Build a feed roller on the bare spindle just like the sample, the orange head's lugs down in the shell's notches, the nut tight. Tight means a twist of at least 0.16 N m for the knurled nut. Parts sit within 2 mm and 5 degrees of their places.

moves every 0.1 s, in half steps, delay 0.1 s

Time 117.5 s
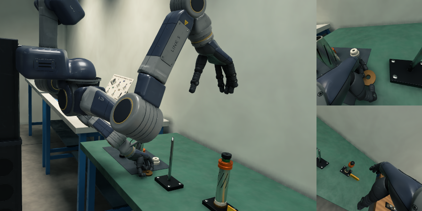C511 R538526441500600500585500552096t515488623i521606624m504606625r487607622l472604602e490540398 L502642546541588477452500412028t516483607i516424608m506457574r490460566l479461559e419590595

Lt500491499i502511496m500500498r500500498l500500498
L497500500t501483496i503518492m500500497r500500497
L497502500t502479494i504520491m500500497r500500497l501500497
L497504500t502478493i503520492m500500497r500500497
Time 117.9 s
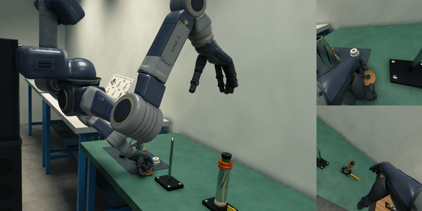C511 R538526441500600500585500552096t515488623i521606624m504606625r487607622l472604602e490540398 L502642546541588477452500412026t516482607i517427607m506457572r490460564l478461558e419590595

Lt502477492m500500497r500500497l501499498
Lm500500497r500500497l500500498
Lm500500497r500500497l500500498
hold
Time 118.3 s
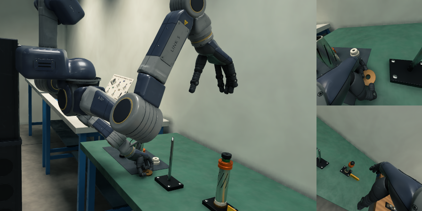C511 R538526441500600500585500552096t515488623i521606624m504606625r487607622l472604602e490540398 L502642546541588477452500412025t517481608i517427607m506456567r490460560l479460554e419590595

Lm500500497r500499497l500499498
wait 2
L498496501m500499498r500499499l500499498
L498486501
L500478500
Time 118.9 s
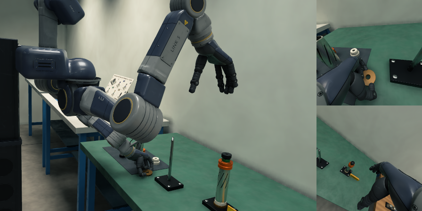C511 R538526441500600500585500552096t515488623i521606624m504606625r487607622l472604602e490540398 L502642546541588477452499412025t517481608i517427607m506456564r490459557l478459552e419590595

L497474500502500499500t502478490r500499499
L496482498
L497492500
hold
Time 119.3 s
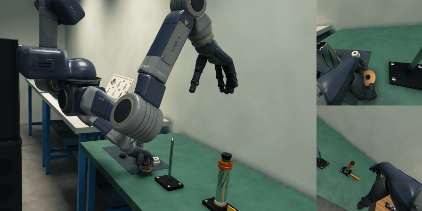C511 R538526441500600500585500552096t515488623i521606624m504606625r487607622l472604602e490540398 L502638546541588478452500412025t516481609i517427607m506455563r490458556l478459551e419589595

hold
L498482501
L500462500e511486506
L502440496e519478507
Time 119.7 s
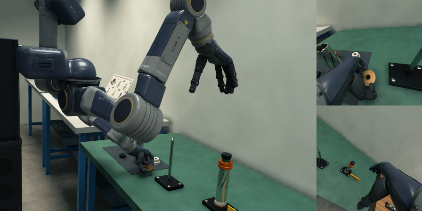C511 R538526441500600500585500552096t515488623i521606624m504606625r487607622l472604602e490540398 L502635546541588478452500412025t516481609i517427607m506455563r490458556l478459551e420589595

L506426492498502501500e525474505
L509420492495510504500e522468513
L513420491492518507500e517462520
L515418492490520506500e516460518
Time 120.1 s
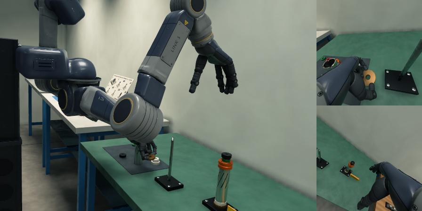C511 R538526441500600500585500552096t515488623i521606624m504606625r487607622l472604602e490540398 L504620544538589474448497415025t516481609i517427607m506455563r490458556l478459551e424583597

L515418490490520506500i503519493r499499500e520458514
L516418488491520508500e525458510
L518420487492520507500e527458506
L521420484491520505500e527458503
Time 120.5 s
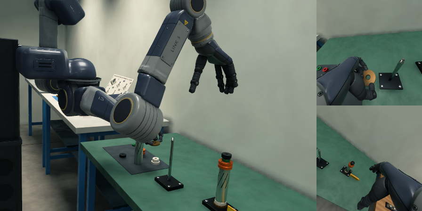C511 R538526441500600500585500552096t515488623i521606624m504606625r487607622l472604602e490540398 L508602542528588463436488424025t517481609i517427607m506455563r490457556l478459551e428574600

L524424482490518506500e530458498
L534436473491516505500e539460484
L541452464494512502500
L536472468
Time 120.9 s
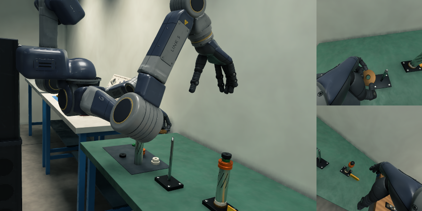C511 R538525441500600500585500552096t515488623i521606624m504606625r487607622l472604602e490540398 L514587536519587454427481434025t517481609i517427607m506455563r490457556l478459551e436565599

L527490476
L514496488500500500500
hold
Lt501478489i503519494
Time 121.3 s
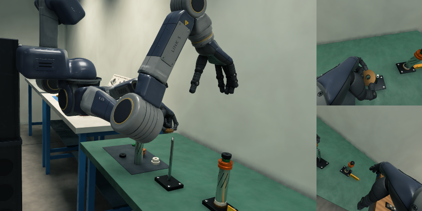C511 R538526440500600500585500552096t515488623i521606624m504606625r487607622l472604602e490540398 L519585531517587454426480435025t517481609i517427607m506455563r490457556l478459551e442562594

hold
hold
hold
L496500501
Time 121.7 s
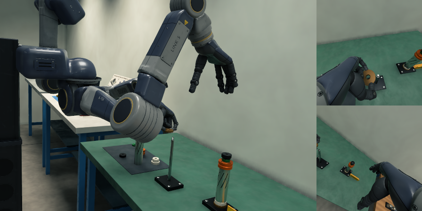C511 R538526441500600500585500552096t515488623i521606624m504606625r487607622l472604602e490540398 L519585531518587453426480435025t516480609i516426608m506455563r490457556l478459551e442562594

hold
hold
hold
L505500488
L516502476
